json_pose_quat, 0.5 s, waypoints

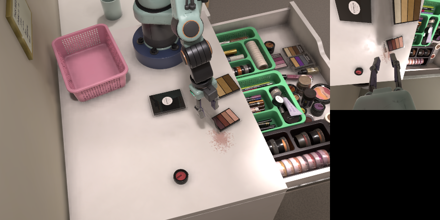R 283 161 101, -10 11 -99, -64 75 15, 27. Camera 791 193 799, -57 -15 -81, -15 99 -8
{"arm": {"position": [0.283, 0.161, 0.101], "rotation": [0.025, 0.346, -0.935, -0.070], "gripper": 0.027}}

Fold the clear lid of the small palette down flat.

{"arm": {"position": [0.281, 0.163, 0.084], "rotation": [0.024, 0.345, -0.936, -0.067], "gripper": 0.017}}
